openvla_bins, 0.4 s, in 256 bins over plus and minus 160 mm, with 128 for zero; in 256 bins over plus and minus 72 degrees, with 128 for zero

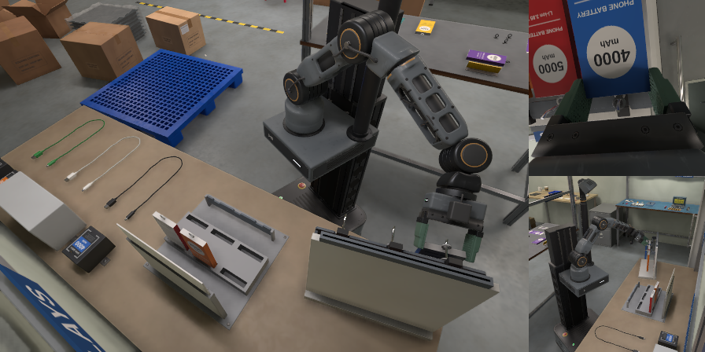R 358 145 577, -25 97 -4, 94 23 -27, 77. Base. Camera 786, -7 -64 -77

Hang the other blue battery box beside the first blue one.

127 133 127 128 128 128 206 128 128 128
